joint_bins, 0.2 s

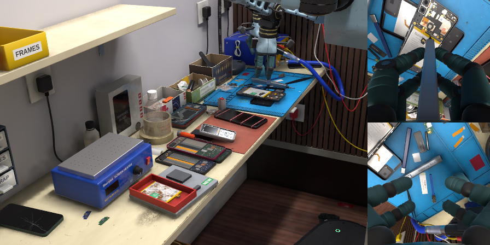R joints 44 19 -42 84 42 -107 63, 515 -138 106, -1 0 -100, 91 -42 -1, 37, tips 19 -27 111, 19 27 111, -19 26 111, -19 -26 111. L joints 95 8 -116 97 -94 67 -138, 411 -11 95, 9 5 -100, -68 73 -2, 7, tips 19 13 131, 19 -10 131, -19 -5 130, -19 5 130. Torso joints 690. Base. Camera -528 1255 645, 66 -62 -42, -70 -71 -5

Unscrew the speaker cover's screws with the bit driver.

132 110 132 109 114 130 172 94 128 126 130 128 130 130 128 130 129 128 126 130 125 125 126 128 125 127 141 0 128 128 128 128 128 128 128 128 128 128 128 128 128 128 128 128
